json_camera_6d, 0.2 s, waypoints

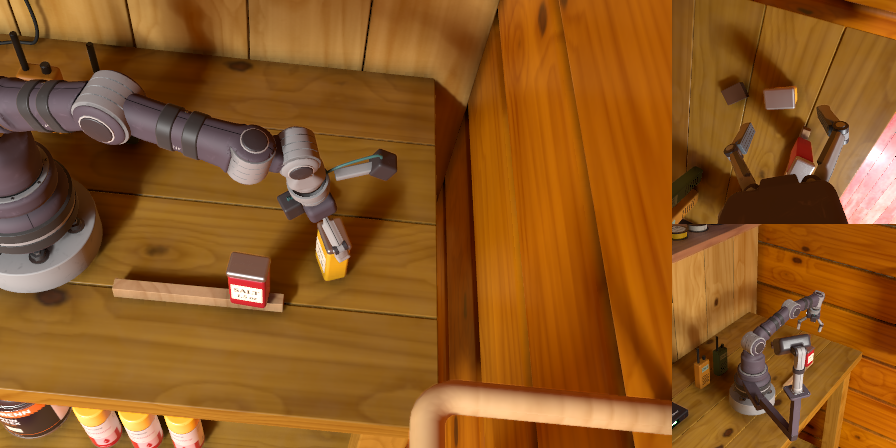R -13 1 883, 13 37 92, 46 80 -39, 78. Camera 1731, 7 -57 -82
{"arm": {"position": [-0.013, 0.001, 0.883], "rotation": [0.878, -0.475, 0.065, 0.460, 0.796, -0.393], "gripper": 0.078}}

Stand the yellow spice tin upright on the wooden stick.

{"arm": {"position": [-0.012, 0.001, 0.889], "rotation": [0.894, -0.444, 0.069, 0.429, 0.800, -0.420], "gripper": 0.078}}
